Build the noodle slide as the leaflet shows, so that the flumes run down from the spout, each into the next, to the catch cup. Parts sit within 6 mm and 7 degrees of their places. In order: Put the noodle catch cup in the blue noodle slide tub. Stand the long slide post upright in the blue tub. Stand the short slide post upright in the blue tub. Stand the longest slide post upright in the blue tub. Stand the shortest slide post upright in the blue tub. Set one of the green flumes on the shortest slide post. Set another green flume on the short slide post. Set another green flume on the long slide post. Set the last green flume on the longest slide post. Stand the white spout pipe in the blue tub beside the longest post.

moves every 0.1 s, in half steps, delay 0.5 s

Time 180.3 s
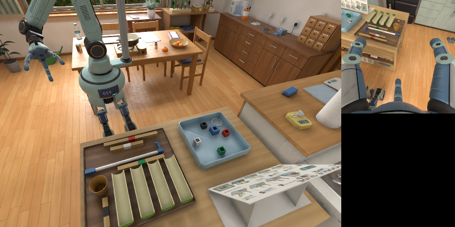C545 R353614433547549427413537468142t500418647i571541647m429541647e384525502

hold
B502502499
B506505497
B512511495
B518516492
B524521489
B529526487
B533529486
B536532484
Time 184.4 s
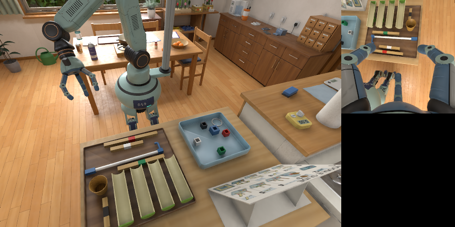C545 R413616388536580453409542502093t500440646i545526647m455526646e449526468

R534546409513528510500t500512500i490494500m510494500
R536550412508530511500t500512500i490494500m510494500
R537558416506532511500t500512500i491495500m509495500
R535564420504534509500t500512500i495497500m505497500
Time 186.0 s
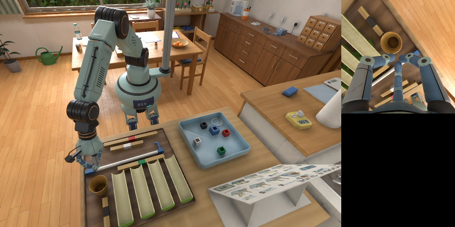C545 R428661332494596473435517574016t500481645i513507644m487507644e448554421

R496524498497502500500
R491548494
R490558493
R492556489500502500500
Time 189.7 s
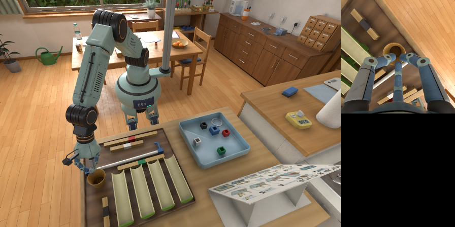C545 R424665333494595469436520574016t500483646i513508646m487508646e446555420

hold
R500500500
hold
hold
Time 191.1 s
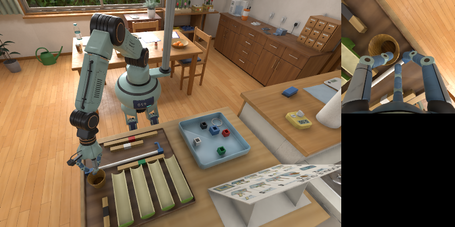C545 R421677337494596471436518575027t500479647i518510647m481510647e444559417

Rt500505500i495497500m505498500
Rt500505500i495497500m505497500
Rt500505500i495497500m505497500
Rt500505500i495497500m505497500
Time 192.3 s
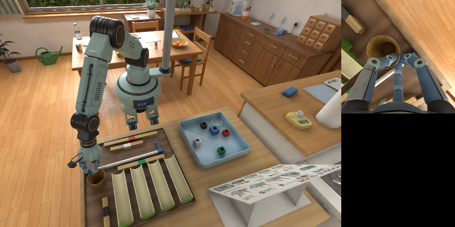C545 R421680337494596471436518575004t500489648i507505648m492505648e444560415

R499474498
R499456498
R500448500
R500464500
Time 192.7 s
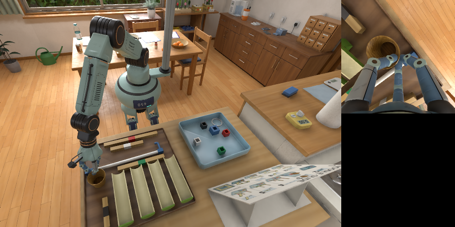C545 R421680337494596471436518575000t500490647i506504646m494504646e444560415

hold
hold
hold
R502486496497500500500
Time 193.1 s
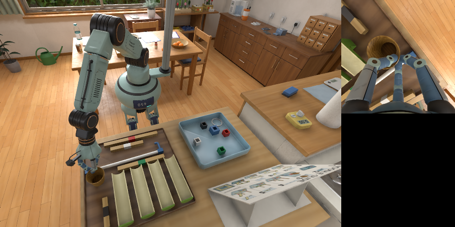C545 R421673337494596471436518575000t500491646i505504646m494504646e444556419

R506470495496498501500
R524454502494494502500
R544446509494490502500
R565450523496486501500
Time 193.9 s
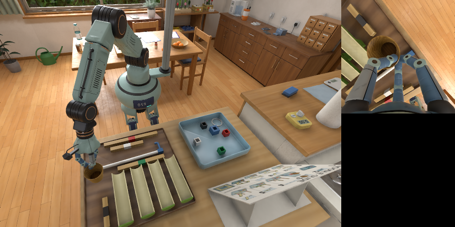C545 R425662336494594468433520572000t500491646i505504646m494504646e448550425

R595490548504476499500
R592492548504476499500
R592494548503476498500
R592496548503476498500
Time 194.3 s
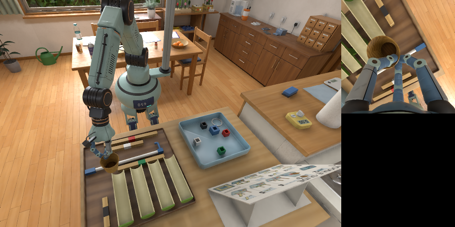C545 R443654344498594466424521562000t500491646i505504646m494504646e455541434

R592496548503476498500
R593498550503474498500
R592500551503472498500
R592502551503472498500
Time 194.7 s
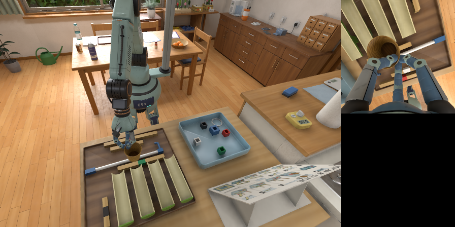C545 R464652354504595469414519548000t500491646i505504646m494504646e462537442

R592502551502472499500
R590504552502472499500
R590504552503470498500
R591504554503470498500
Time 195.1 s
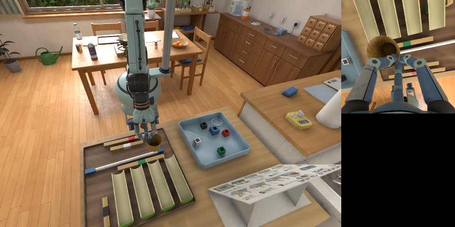C545 R482651364509595471408519534000t500491646i505504646m494504646e466535446

R591504554500470497500
R591506554500470497500
R590508555500470497500
R588510553500470497500
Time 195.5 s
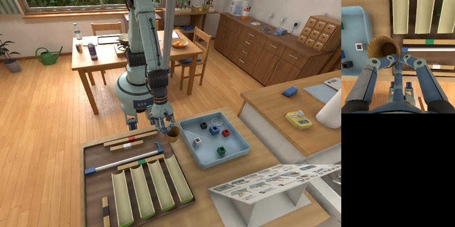C545 R505652376516596476402519511000t500491646i505504646m494504646e472533451

R588510553500470497500
R590512555500470497500
R590512555500472497500
R590514555500472497500
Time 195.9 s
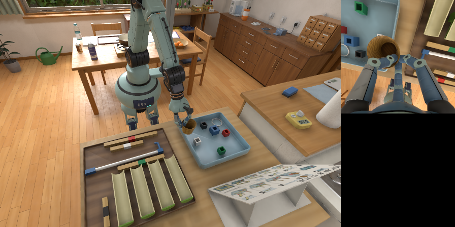C545 R525653388522596480403520489000t500491646i505504646m494504646e477534453

R587518554499472496500
R587522554499470496500
R581526554498470497500
R568538549499474498500
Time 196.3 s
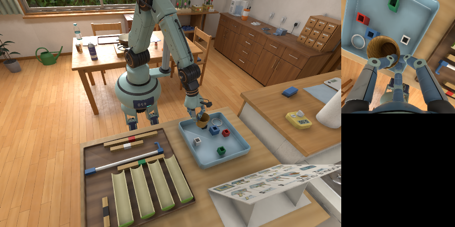C545 R545656400527595486408521467000t500491646i505504646m494504646e485536453

R550544540500478500500
R526536521500486500500
R508524507
R500510500
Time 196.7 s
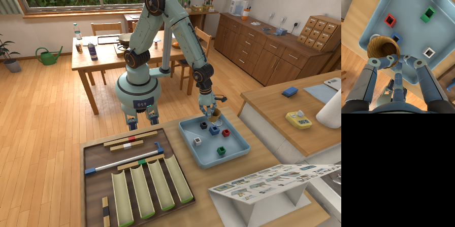C545 R563659411530595490416522450000t500491646i505504646m494504646e493539453

hold
R500502500
hold
hold
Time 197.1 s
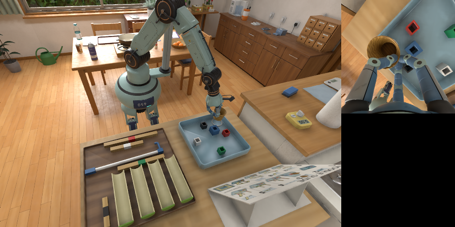C545 R574668419531595494425521437000t500491646i505504646m494504646e503546452

hold
R500502500
R501506502
R502510503
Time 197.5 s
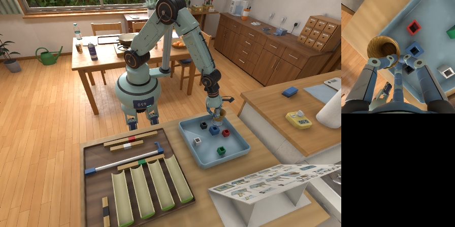C545 R574669419532595495425521437000t500491646i505504646m494504646e503546452

R504510502
R503510500
R501510502
R501510502
R501512502
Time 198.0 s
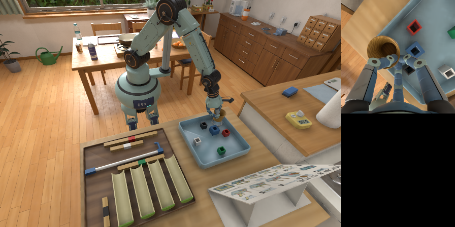C545 R574671420532595495425521437000t500491646i505504646m494504646e504547451

R501512502
R501510502
R500510500
R500510500
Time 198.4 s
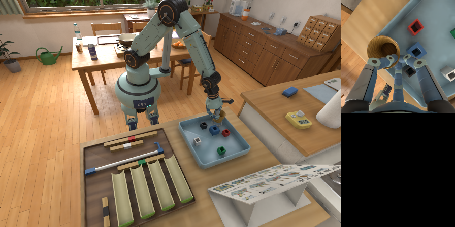C545 R575673420532595495425521437000t500491646i505504646m494504646e505548451

R500512500
R500512500
R500512500
R500510500
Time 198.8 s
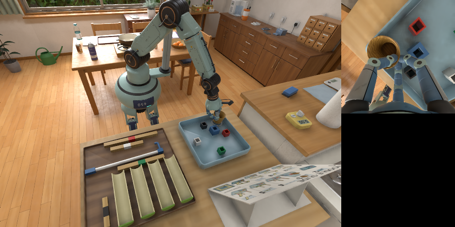C545 R575675420532595495425521437000t500491646i505504646m494504646e506549450

R500510500
R500510500
R500512500
R500510500t500513493
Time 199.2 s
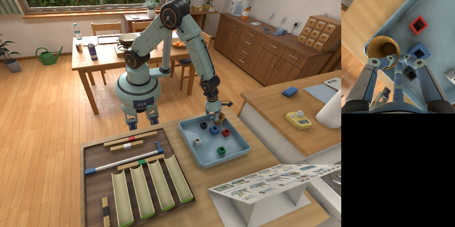C545 R575678420532595495425521437000t500491646i505504646m494504646e508550449

R500500500
hold
hold
hold
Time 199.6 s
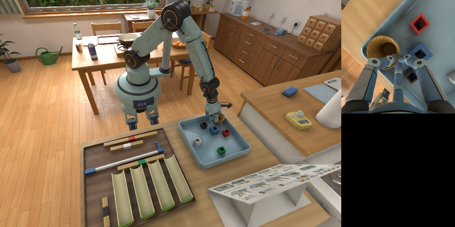C545 R575680420532595494425521437000t500491646i505504646m494504646e509552449

hold
hold
Rt500510495i489492493m511493493
Rt500503499i497498498m503498498
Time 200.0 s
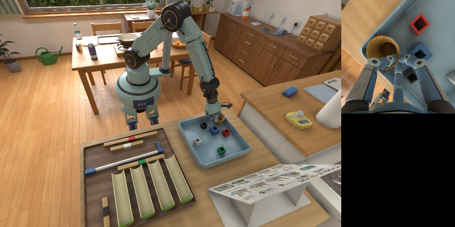C545 R575680420532595495425521437000t500490647i505504646m494504646e509552449

Rt500499500i501501500m499501500
Rt500497500i503502500m497502500
Rt500495500i505503500m495503500
Rt500491499i508503500m493503500
Rt500494499m493503500
Rt500498499
R498496501t500501500
R496486501
R491474502502502499500t500492500i508504500m493504500
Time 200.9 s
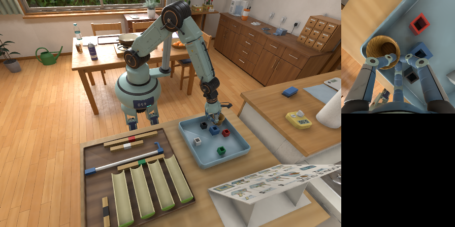C545 R575680420532595495425521437012t500484647i510507646m489507646e509552449

R482458499504508499500t500489500i510505500m491505500
R472450489507518502500
R459456463512534503500
R450468435514546502500
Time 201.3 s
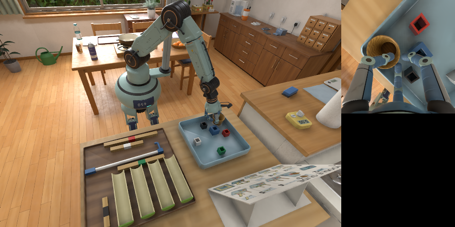C545 R575679420532595495425521437019t500482646i515509646m485509646e508551449

R443478412512548503500
R437486405511548504500
R430492402510548503500
R424496404508546504500
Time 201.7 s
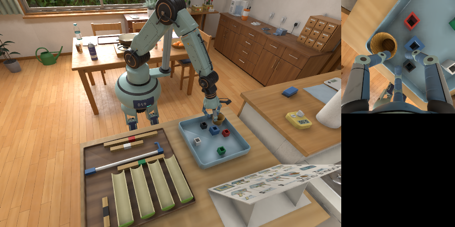C545 R568669417531595495417524450040t500472646i524514646m477514646e500545450

R420498405507546502500
R418500409507546502500
R412500414507544502500
R410502418505542504500
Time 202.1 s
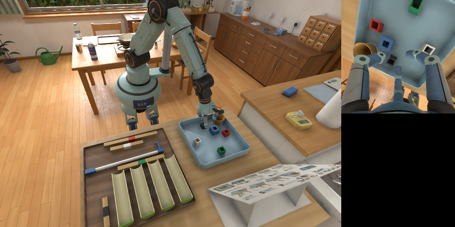C545 R554666397527596494405526485041t500471646i525514646m476514646e493544444

R403504423506542505500
R400506428507544502500
R395508435507544502500
R392508441508544504500
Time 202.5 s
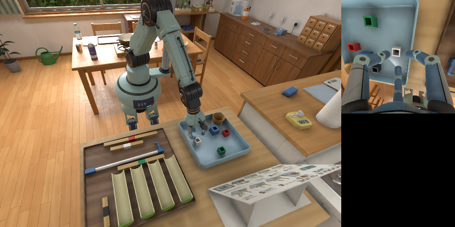C545 R538665379524597491404525516041t500471646i525514646m476514646e488546438

R390510448510544503500
R389514457511546502500
R390518465512548503500
R396524479515548503500
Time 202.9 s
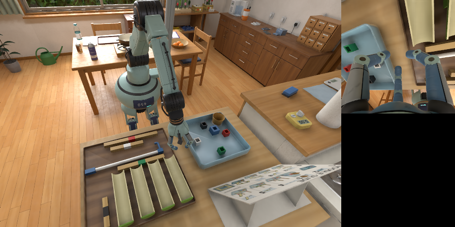C545 R513666361519598490417521551041t500471646i525514646m476514646e478549430

R413530498520546503500
R437532513521540501500
R465524517516526501500
R488514514508514501500
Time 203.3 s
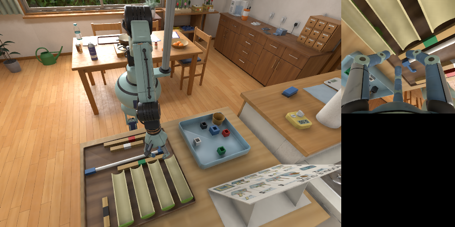C545 R488669352514599493440514579041t500471646i525514646m476514646e469553423

hold
R501504502503500500500
hold
R500500500500500500500
